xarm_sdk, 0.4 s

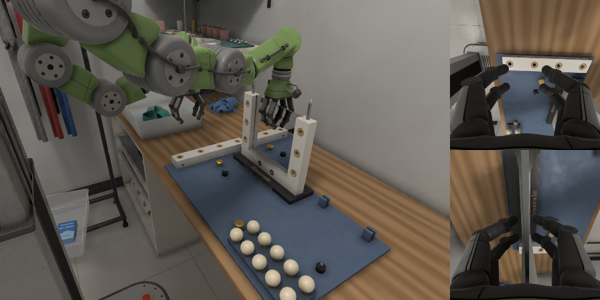R 643 7 1003, -2 -1 -100, -100 -1 2, 22, tips 19 -19 147, 18 19 147, -18 19 147, -18 -19 146. L 435 262 973, 0 -1 -100, 100 1 0, 54, tips 18 35 147, 18 -35 147, -18 -36 147, -18 35 146. Base. Camera 40 -646 1391, 46 74 -50, 86 -52 2
right.set_servo_cartesian([643.2, 6.9, 1003.4, 178.6, -0.8, -89.7])
right.set_gripper_position(149)
right.move_thumb(18.6, -18.9, 146.5)
right.move_index(18.4, 19.2, 146.9)
right.move_middle(-18.4, 19.3, 147.0)
right.move_ring(-18.4, -18.6, 146.2)
left.set_servo_cartesian([434.6, 261.8, 973.1, 179.7, 0.3, 90.8])
left.set_gripper_position(366)
left.move_thumb(18.3, 35.2, 146.5)
left.move_index(18.4, -35.2, 146.9)
left.move_middle(-18.4, -35.7, 146.8)
left.move_ring(-18.4, 35.1, 146.4)
base.move(0.0, 0.0, 0.0)

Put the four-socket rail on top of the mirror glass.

right.set_servo_cartesian([632.5, 7.5, 1079.3, 178.8, -0.8, -89.7])
right.set_gripper_position(148)
right.move_thumb(18.6, -19.3, 146.0)
right.move_index(18.4, 19.1, 146.9)
right.move_middle(-18.4, 19.2, 147.0)
right.move_ring(-18.4, -18.5, 146.3)
left.set_servo_cartesian([446.4, 255.6, 948.5, 180.3, 0.3, 113.1])
left.set_gripper_position(431)
left.move_thumb(18.3, 40.1, 146.5)
left.move_index(18.4, -40.1, 146.9)
left.move_middle(-18.4, -40.7, 146.8)
left.move_ring(-18.4, 40.3, 146.4)
base.move(-0.2, 0.0, 0.0)
